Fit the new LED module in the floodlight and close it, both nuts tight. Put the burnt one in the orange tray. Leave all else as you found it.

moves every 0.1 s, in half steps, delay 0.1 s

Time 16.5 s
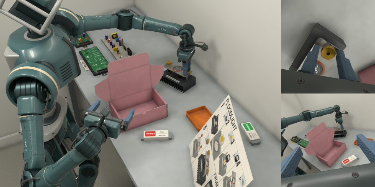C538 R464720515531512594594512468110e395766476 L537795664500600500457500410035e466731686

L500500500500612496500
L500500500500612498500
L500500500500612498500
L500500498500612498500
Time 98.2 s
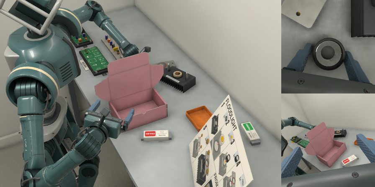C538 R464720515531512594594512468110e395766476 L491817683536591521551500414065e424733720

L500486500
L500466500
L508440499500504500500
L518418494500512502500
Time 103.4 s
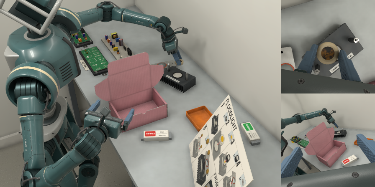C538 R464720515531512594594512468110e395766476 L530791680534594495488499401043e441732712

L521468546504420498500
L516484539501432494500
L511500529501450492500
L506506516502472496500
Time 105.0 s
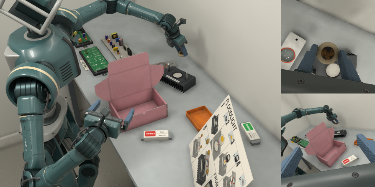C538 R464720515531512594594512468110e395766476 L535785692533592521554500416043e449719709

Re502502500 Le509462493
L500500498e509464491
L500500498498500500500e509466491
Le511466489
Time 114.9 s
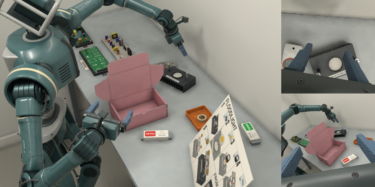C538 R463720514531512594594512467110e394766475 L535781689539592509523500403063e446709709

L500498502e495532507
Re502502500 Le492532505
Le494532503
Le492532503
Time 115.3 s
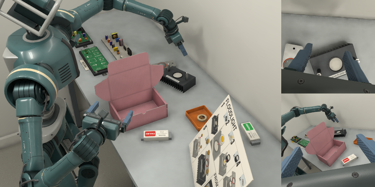C538 R463720514531512594594512467110e394766475 L535781689539592509523500403063e444716710

Le496530500
L500500500e494528501
Le498528498
L500500500e496530498
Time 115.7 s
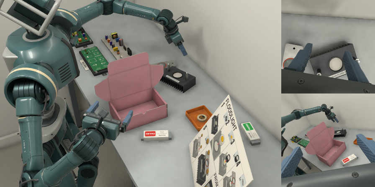C538 R463720514531512594594512467110e394766475 L535781689539592509523500403063e443722710

L500500502e498532496
hold
hold
hold
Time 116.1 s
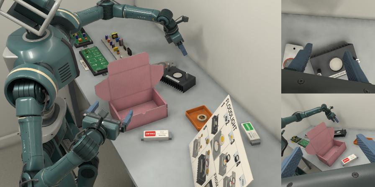C538 R463720514531512594594512467110e394766475 L535781689538592509523500403063e443728710

L498476498502502500500
L489460491502506500500
L459474472500516502500
L427506451500526504500
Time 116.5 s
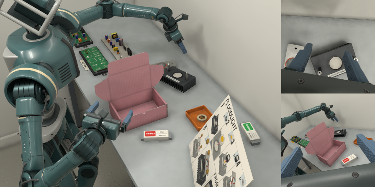C538 R463720514531513594594512467110e394766475 L535778689539592509522501402063e442727711

L410532441500532502500
L408546439500534502500
L410554439498534502500
L412558440498534502500
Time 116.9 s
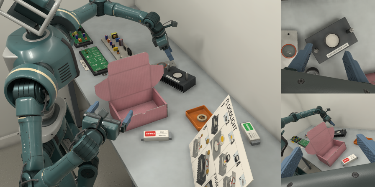C538 R463720514531512594594512467110e394766475 L517781677538592501500501400063e432726716

L412560440500534502500
L414558442500532500500
L416562442500532500500
L423566449498528500500
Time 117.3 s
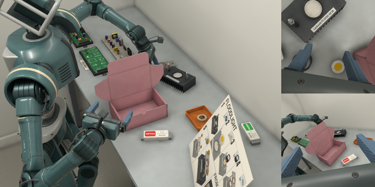C538 R463720514531512594594512467110e394766475 L499794664537593492475501403063e425726719

L442566462498522500500
L463558475500514500500
L483536488500508500500
hold
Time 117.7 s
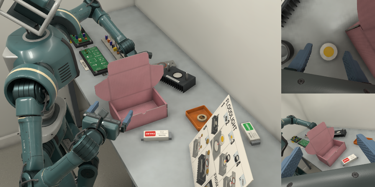C538 R463720514531512594594512467110e394766475 L486807656535592485460501409063e423729719

hold
L500500500
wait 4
L502500500
hold
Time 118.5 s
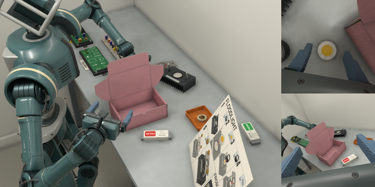C538 R463720514531512594594512467110e394766475 L485809655535592484458500409063e423730719

hold
hold
L502516498
L504532496
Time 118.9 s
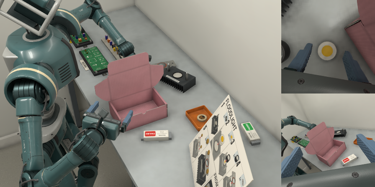C538 R463720514531512594594512467110e394766475 L485809655535592484458500409063e423730719

L504538498
L502532500e508508497
L500518500e508502497
hold
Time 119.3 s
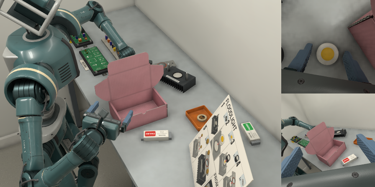C538 R463720514531512594594512467110e394766475 L486816655535592484458500409063e425733718

hold
L500500500500498500496
L500500500
L500500500500500500496
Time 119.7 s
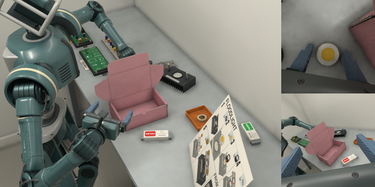C538 R463720514531512594594512467110e394766475 L486816655535592485459500409059e426733718

hold
L500500500500500500496
hold
L500500500500500500496
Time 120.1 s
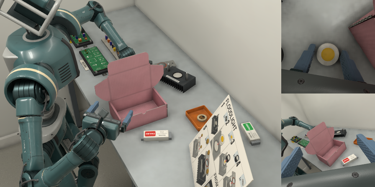C538 R463720514531512594594512467110e394766475 L486816655535592485459500409051e426733718

hold
L500500500500500500496
hold
L500500500500500500496
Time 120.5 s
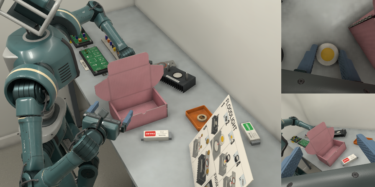C538 R463720514531512594594512467110e394766475 L486816655535592485459500409043e426733718

hold
hold
L500500500500500500506
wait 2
L500480500
L506458503
L527440511500502500500
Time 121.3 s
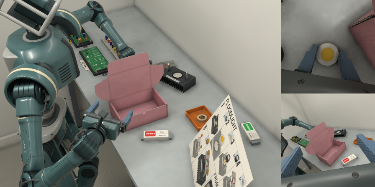C538 R463720514531512594594512467110e394766475 L486815655535592485459500409042e425732718

L550434521500504500500
L572442533500504500500
L584456540500504498500
L593466543500504498500
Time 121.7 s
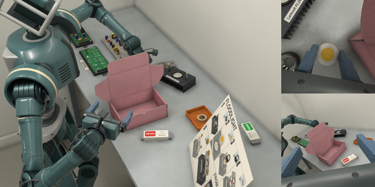C538 R463720514531512594594512467110e394766475 L496802659535593484457501410042e426728719

L595474545500504498500
L597484545500504498500
L593494543500504498500
L574512535500504500500e544510474
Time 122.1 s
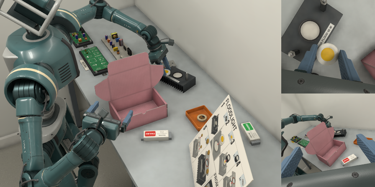C538 R463720514531512594594512467110e394766475 L516797669534592483454500411042e433729715

L547526524
L523520512
L507510505
L500502502
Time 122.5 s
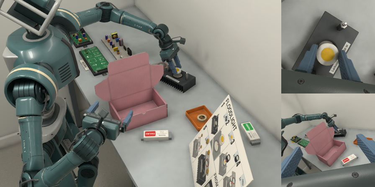C538 R463720514531513594594512467110e394766475 L527800674534592482453500412042e440732711

hold
hold
hold
L502510498
L506520495
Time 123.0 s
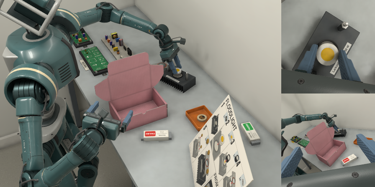C538 R463720514531512594594512467110e394766475 L527800674534592482453500412042e440732711

L506524495
L504520500500500498515
L500512502
L498504500500500500500
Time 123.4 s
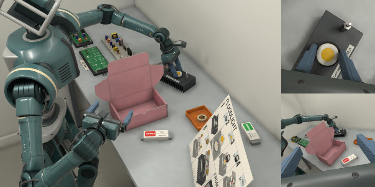C538 R463720514531512594594512467110e394766475 L528805673534592482453500412049e441734710

L500502500
hold
hold
hold
L500480500
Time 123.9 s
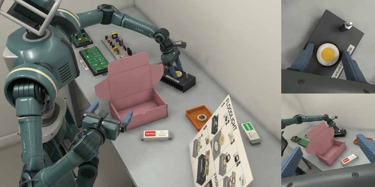C538 R463720514531512594594512467110e394766475 L528805673534592482453500412057e441734709

L496458500500498500500
L480438504500484502500
L457432510503468506515
L430452519503444506500
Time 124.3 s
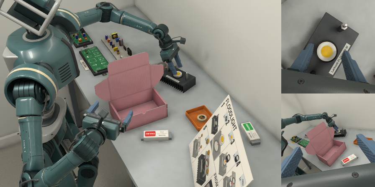C538 R463720514531512594594512467110e394766475 L526798674535592484457500410057e439731712

L408482527503426506500
L398512528502418502500
L400528528504418498500
L406544525501424494500
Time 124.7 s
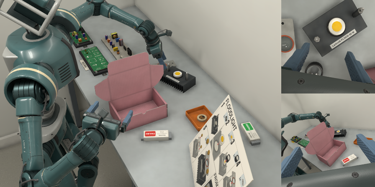C538 R463720514531512594594512467110e394766475 L509792679536593503504502400072e427725719

L420554524501434492500
L443560518501454494500
L469556509502474496500
L488534501500488498500
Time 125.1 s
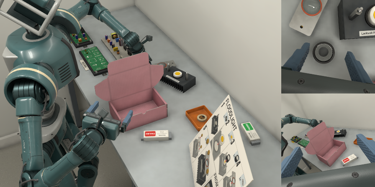C538 R463720514531512594594512467110e394766475 L492802684536591521549501413072e421725721

hold
L500502500
hold
hold
